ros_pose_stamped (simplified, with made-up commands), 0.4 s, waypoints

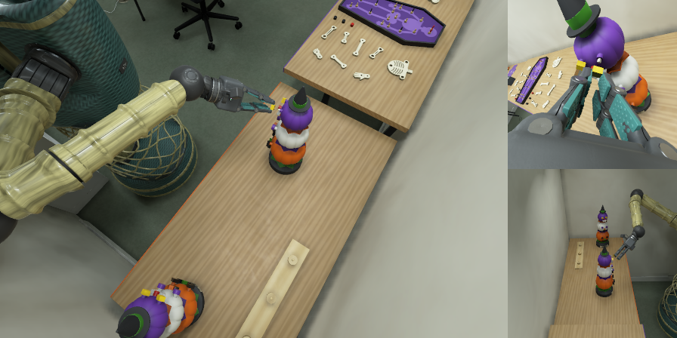R 766 -183 330, 85 23 -48, -23 -67 -71, 13. Base. Camera 810 -649 947, -7 38 -92, 99 15 -1
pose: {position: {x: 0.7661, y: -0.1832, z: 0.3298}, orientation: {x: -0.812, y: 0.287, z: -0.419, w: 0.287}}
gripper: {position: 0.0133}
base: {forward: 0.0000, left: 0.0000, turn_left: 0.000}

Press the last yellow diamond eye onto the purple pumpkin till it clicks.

pose: {position: {x: 0.7727, y: -0.1860, z: 0.3295}, orientation: {x: -0.811, y: 0.288, z: -0.420, w: 0.287}}
gripper: {position: 0.0072}
